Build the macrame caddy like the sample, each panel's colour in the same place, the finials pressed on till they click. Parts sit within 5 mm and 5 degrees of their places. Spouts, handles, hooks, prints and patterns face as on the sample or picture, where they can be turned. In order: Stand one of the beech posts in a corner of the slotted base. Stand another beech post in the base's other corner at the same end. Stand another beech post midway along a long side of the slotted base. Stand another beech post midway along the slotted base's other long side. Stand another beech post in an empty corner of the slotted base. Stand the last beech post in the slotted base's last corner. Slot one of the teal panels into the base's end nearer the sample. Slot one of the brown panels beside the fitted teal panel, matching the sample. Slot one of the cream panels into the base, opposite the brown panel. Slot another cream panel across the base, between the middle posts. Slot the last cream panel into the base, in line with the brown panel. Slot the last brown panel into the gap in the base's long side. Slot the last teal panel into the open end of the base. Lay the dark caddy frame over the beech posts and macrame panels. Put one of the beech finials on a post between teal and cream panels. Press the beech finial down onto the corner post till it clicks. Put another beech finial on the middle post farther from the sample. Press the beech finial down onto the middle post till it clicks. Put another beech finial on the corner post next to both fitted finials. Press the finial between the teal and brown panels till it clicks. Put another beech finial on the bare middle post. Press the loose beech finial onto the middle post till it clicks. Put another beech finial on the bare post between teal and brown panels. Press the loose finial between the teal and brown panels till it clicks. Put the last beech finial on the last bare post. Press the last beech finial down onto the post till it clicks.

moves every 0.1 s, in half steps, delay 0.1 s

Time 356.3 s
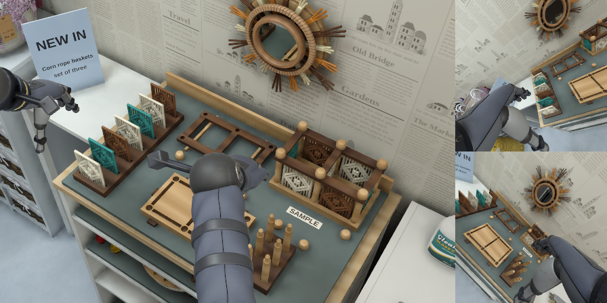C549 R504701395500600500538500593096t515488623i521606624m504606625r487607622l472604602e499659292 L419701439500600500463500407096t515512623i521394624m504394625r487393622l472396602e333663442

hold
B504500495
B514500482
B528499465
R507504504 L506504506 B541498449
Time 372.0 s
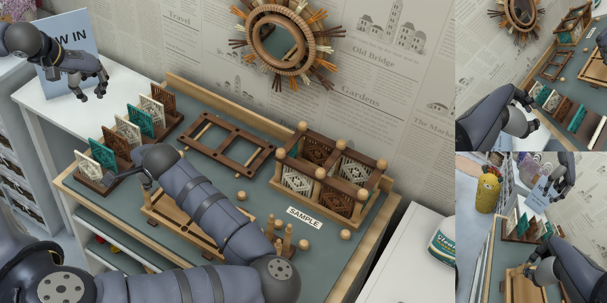C549 R458749442498600504461496592000t516536624i517555626m506545563r490543556l478542551e521706357 L423728491500600500415500448020t515470624i524436625m506435625r490460566l479461560e322686486

Rt500512497
hold
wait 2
R503512499t500506498i500494498e499496502
R500500500t500499500i500499500
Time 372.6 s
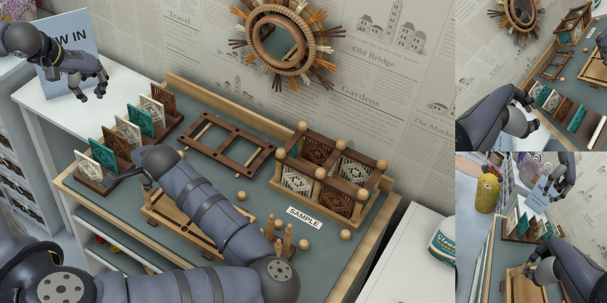C549 R458749442498600504461495592000t515536624i517555626m506545563r490543556l478542551e521706357 L423728491500600500415500448020t515470624i524436625m506435625r490460566l479461560e322686486

R499488502t500498500i500501500
R500474500t500498500i500503500
R510458495t501497500i500504500
R524452489t500494500i499508500m500500502r500499502l500499501
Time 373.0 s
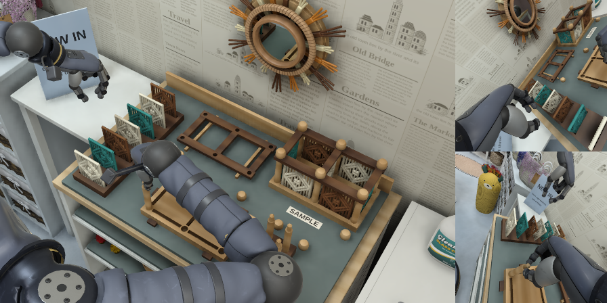C549 R458747442498600503461497592002t515533625i516556626m506545563r490543556l478542551e521704358 L424728491500600500415500448020t515470624i524436625m506435625r490460566l479461560e322686486

R557464480498500499500t500496500m500497504r500497503l501497503
R587478471t500498500m500500505r500498506l500499504
R604490463m500498506r500499504l500499503
R607496460m500500507l501499506
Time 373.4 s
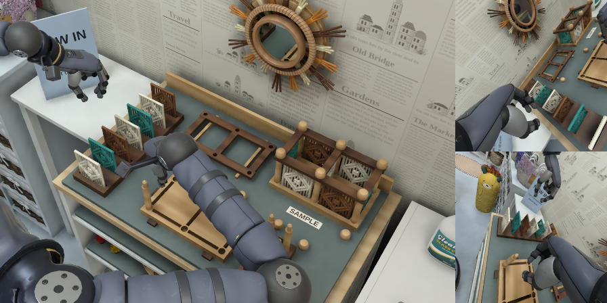C549 R469739438498600502461498592010t515529625i516564626m506543566r490540559l478540553e524699349 L423728491500600500415500448020t515470624i524436625m506435625r490460566l479461560e322686486

R606498462498500499500r500500502e504486422
R606498464m500501504r500500502e500484433
R606496464499500497500r500500502
R606498462r500500502
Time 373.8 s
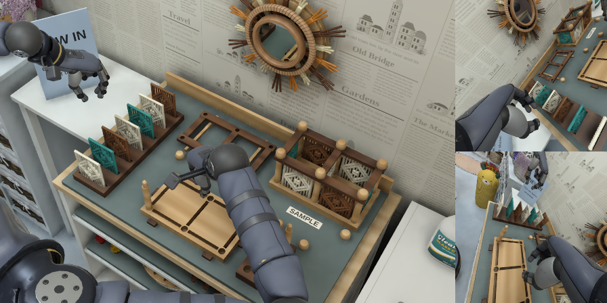C549 R492738430498600502461498592010t515529625i516564626m506543573r490541563l479539559e525696332 L423728491500600500415500448020t515470624i524436625m506435625r490460566l479461560e322685486

R606498462498500499500r500500502
R606498464498500499500r500500502
R599504466
R585512470499500497500
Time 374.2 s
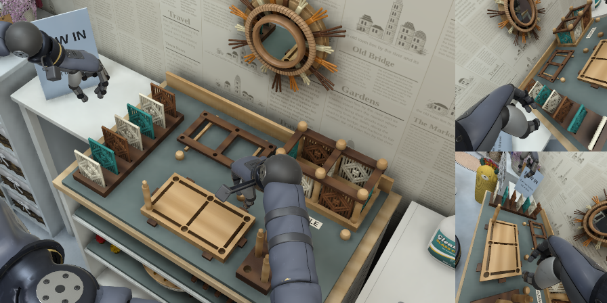C549 R515738423499600501461499592010t515529625i516564626m506543574r490540565l479539559e524695323 L424728491500600500415500448020t515470624i524436625m506435625r490460566l479461560e322685486

R555522479
R526524489
R509516499
hold
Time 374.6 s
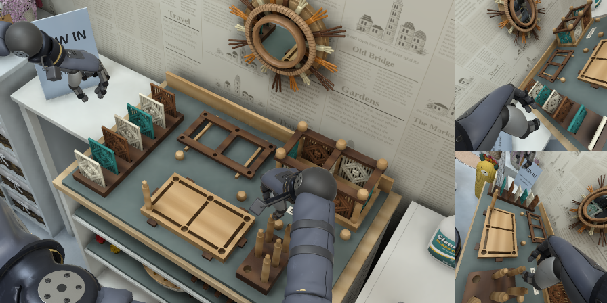C549 R528742418500600500461499592010t515529625i516564626m506543574r490540566l479539559e524697320 L424728491500600500415500448020t515470624i524436625m506435625r490460566l479461560e322685486

hold
hold
hold
R498508499
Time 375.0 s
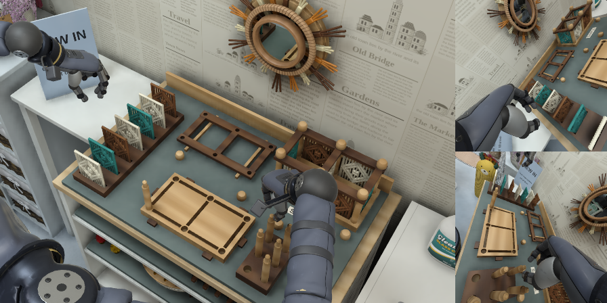C549 R528742419500600500461500592010t515529625i516564626m506543574r490540566l479539559e524697320 L423728491500600500415500448020t515470624i524436625m506435625r490460566l479461560e322685486

R498516499498500499500
R499524497e500500500
R500526500t500505500i500495500
R500522500t499506500i500494500
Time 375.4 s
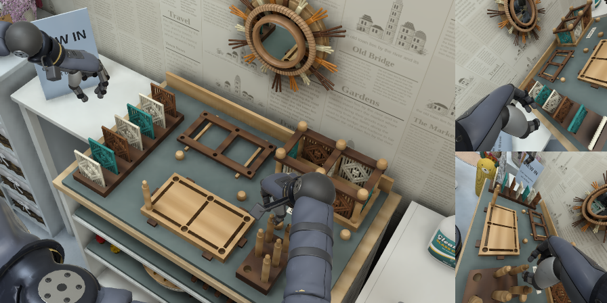C549 R528746418500600499461501592010t515529625i516564626m506543574r490540566l479539559e524697320 L423728491500600500415500448020t515470624i524436625m506435625r490460566l479461560e322685486

R500516500t500506500i501493500
Rt500505500i501493500
Rt500505500i501493500
Rt500502499i500497499
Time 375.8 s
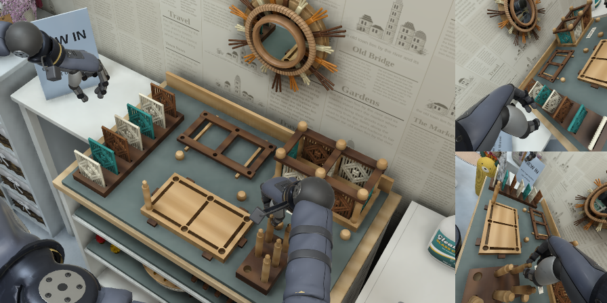C549 R528749418500600499461501592001t515535625i516557627m506543574r490540566l479539559e524698320 L423728491500600500415500448020t515470624i524436625m506435625r490460566l479461560e322685486

Rt501507498i501493497m500500499r500500499
Rt501511496i502489495m500500497r500500497l500500498
R500500500t502515495l501500497
R500488500t502517495i502490496m500500497r500500497
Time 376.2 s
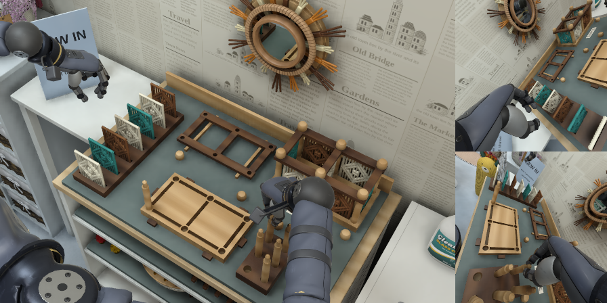C549 R528749418500600499461501592000t515535625i516555626m506544572r490540564l479539558e524698320 L423728491500600500415500448020t515470624i524436625m506435625r490460566l479461560e322685486

R498474499i502486495m500500497r500500497l501501497
R494458505m500500497
R483450514t501513496i502484494m500500497r500500497l500500498
R458460535m500500497r500500497l500500498
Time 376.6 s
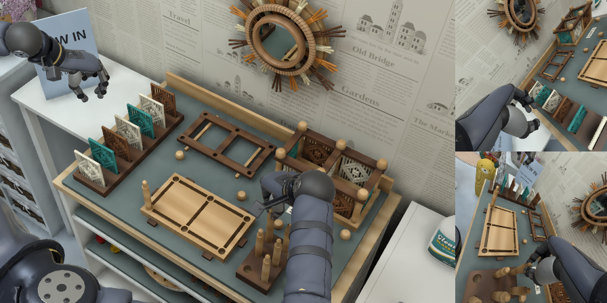C549 R527742419500600500461501592000t515537625i516556626m507544569r490540561l480540555e524697320 L424728491500600500415500448020t515470624i524436625m506435625r490460566l479461560e322685486

R432478556t501512497i502486496m500500497l500500498
R418492568502500501500t502509498i502490497m500500497r500501498e508500555
R415500572t502508498i502491497m500501498l500501499e506500561
R415500572m500501500r499502500l500501500e504502568
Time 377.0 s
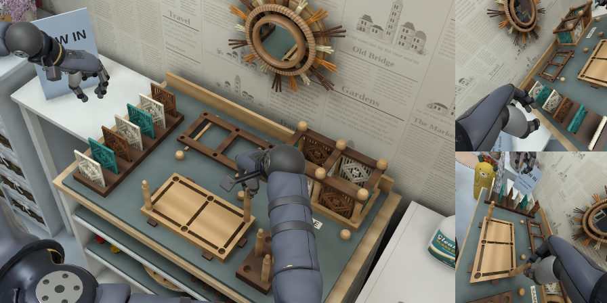C549 R512738431500600500461500592000t514536625i516556627m507544565r491541558l479540553e525696329 L423728491500600500415500448020t515470624i524436625m506435625r490460566l479461560e322685486

R415500570i501491497m500500501r499501501e500504573
R417500570502500501500m500500502l500500501e496500578
R415502570e492502579
R415502570502500501500e487504582
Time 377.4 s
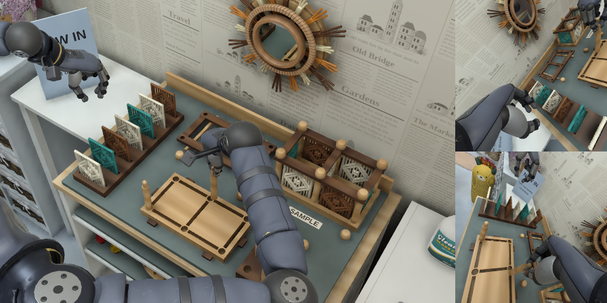C549 R494738445500600501461499592000t515536625i516556626m507544566r490542559l478540553e525696345 L424728491500600500415500448020t515470624i524436625m506435625r490460566l479461560e322685486

R415502570e481504586
R423508564502500501500e479502579
R435514555
R458520535
